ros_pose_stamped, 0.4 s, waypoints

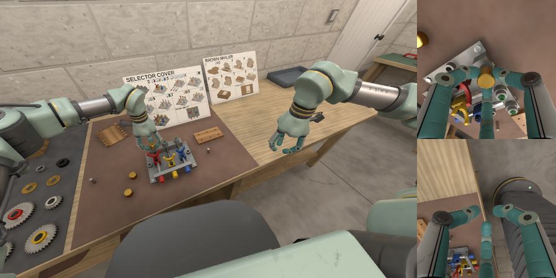R 371 -345 991, 0 0 -100, -88 47 0, 24, tips 0 -20 147, 17 10 147, -17 10 147. L 575 146 894, -1 0 -100, 98 18 -1, 23, tips 0 19 146, 17 -10 146, -17 -9 146. Base. Head -12 46. Camera 105 -19 1378, 67 -15 -73, -21 -98 0
right_pose: {position: {x: 0.3708, y: -0.3446, z: 0.9907}, orientation: {x: -0.515, y: 0.857, z: 0.000, w: 0.001}}
right_gripper: {position: 0.0239}
right_thumb: {thumb_x: 0.0000, thumb_y: -0.0201, thumb_z: 0.1469}
right_index: {index_x: 0.0173, index_y: 0.0103, index_z: 0.1470}
right_middle: {middle_x: -0.0171, middle_y: 0.0097, middle_z: 0.1470}
left_pose: {position: {x: 0.5745, y: 0.1461, z: 0.8944}, orientation: {x: -0.639, y: -0.769, z: 0.003, w: 0.002}}
left_gripper: {position: 0.0227}
left_thumb: {thumb_x: 0.0000, thumb_y: 0.0188, thumb_z: 0.1457}
left_index: {index_x: 0.0169, index_y: -0.0100, index_z: 0.1462}
left_middle: {middle_x: -0.0175, middle_y: -0.0089, middle_z: 0.1460}
base: {forward: 0.0000, left: 0.0000, turn_left: 0.000}
head: {pan: -0.215, tilt: 0.806}

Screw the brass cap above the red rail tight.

right_pose: {position: {x: 0.3706, y: -0.3444, z: 0.9908}, orientation: {x: -0.517, y: 0.856, z: 0.001, w: -0.002}}
right_gripper: {position: 0.0242}
right_thumb: {thumb_x: 0.0000, thumb_y: -0.0204, thumb_z: 0.1469}
right_index: {index_x: 0.0174, index_y: 0.0104, index_z: 0.1470}
right_middle: {middle_x: -0.0172, middle_y: 0.0097, middle_z: 0.1470}
left_pose: {position: {x: 0.5743, y: 0.1473, z: 0.8951}, orientation: {x: -0.889, y: -0.457, z: 0.001, w: 0.004}}
left_gripper: {position: 0.0076}
left_thumb: {thumb_x: 0.0000, thumb_y: -0.0037, thumb_z: 0.1332}
left_index: {index_x: -0.0132, index_y: 0.0080, index_z: 0.1242}
left_middle: {middle_x: 0.0135, middle_y: 0.0051, middle_z: 0.1240}
base: {forward: 0.0002, left: -0.0003, turn_left: 0.001}
head: {pan: -0.210, tilt: 0.806}
